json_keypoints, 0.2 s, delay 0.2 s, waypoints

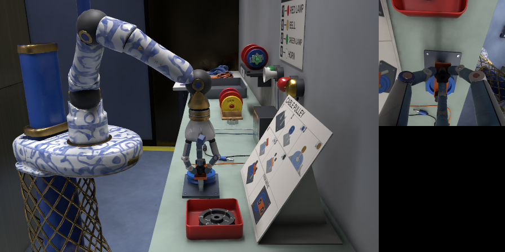R 537 -21 933, 0 0 -100, -100 -5 0, 26, tips 0 -21 147, 20 11 146, -16 10 146. Base. Camera 1038 -883 1345, -51 82 -27, 85 52 -3
{"arm": {"points": [537.2, -21.0, 1052.9, 560.4, -20.2, 932.9, 514.4, -22.3, 932.9], "thumb": [0.0, -21.1, 146.7], "index": [20.4, 10.6, 146.2], "middle": [-15.9, 10.4, 146.4]}, "base": [0.0, 0.0, 0.000]}

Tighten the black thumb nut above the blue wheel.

{"arm": {"points": [537.5, -21.4, 1053.2, 547.7, -33.5, 933.2, 527.3, -10.0, 933.2], "thumb": [0.0, -8.9, 141.7], "index": [6.9, 4.2, 140.8], "middle": [-5.3, 1.9, 140.3]}}
